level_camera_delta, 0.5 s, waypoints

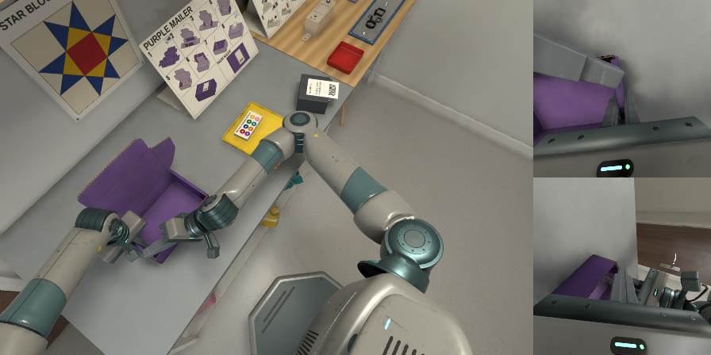R -313 820 140, -81 51 -30, -47 -86 -19, 0. L -366 896 168, 0 100 0, -56 0 -83, 9. Base. Camera 911, 1 91 41, 100 -1 0

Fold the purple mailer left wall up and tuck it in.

R499513501500500498500 L501498500500500500499 B500500500
